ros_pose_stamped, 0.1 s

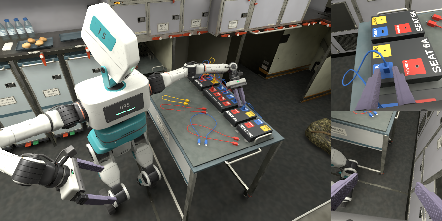R 430 -228 1068, 6 62 -78, 99 -10 0, 128. L 291 780 883, 68 -15 -72, -22 -98 0, 26. Base. Camera 858 -284 1728, -62 45 -64, 59 81 1
right_pose: {position: {x: 0.4297, y: -0.2277, z: 1.0681}, orientation: {x: -0.700, y: -0.632, z: -0.247, w: 0.223}}
right_gripper: {position: 0.1280}
left_pose: {position: {x: 0.2910, y: 0.7795, z: 0.8834}, orientation: {x: 0.921, y: -0.104, z: 0.373, w: 0.041}}
left_gripper: {position: 0.0258}
base: {forward: 0.0000, left: 0.0000, turn_left: 0.000}

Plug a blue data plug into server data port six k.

right_pose: {position: {x: 0.4295, y: -0.2279, z: 1.0681}, orientation: {x: -0.699, y: -0.632, z: -0.247, w: 0.223}}
left_pose: {position: {x: 0.2730, y: 0.7806, z: 0.9204}, orientation: {x: 0.922, y: -0.095, z: 0.371, w: 0.050}}
